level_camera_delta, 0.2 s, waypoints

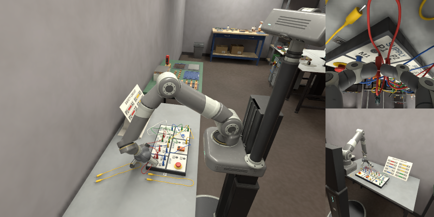R -36 917 901, 50 77 41, -63 0 78, 4, tips 0 -17 159, 30 126 156, 0 11 161, -30 123 159. Base. Camera 1844, 1 51 86, 100 -2 0

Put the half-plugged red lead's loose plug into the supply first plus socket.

R499499502500500500496t500513492i500500500m500481487r500503497
